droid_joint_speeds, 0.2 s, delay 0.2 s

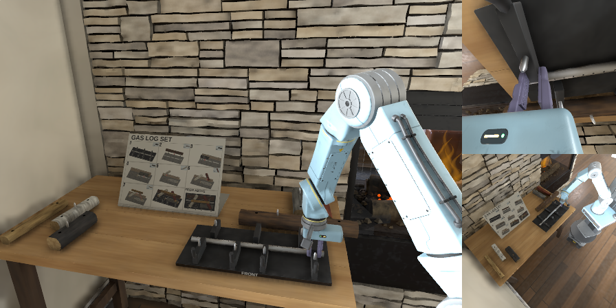R joints 25 34 -12 122 10 30 12, 418 -234 44, 0 1 -100, 93 36 1, 16. Torso joints 488. Base. Camera 189 520 615, 52 -78 -33, -84 -55 -2

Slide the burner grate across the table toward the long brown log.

[0.09, -0.03, 0.01, 0.07, 0.01, -0.05, -0.08, 1.00, 0.000, 0.000, 0.000, 0.00]
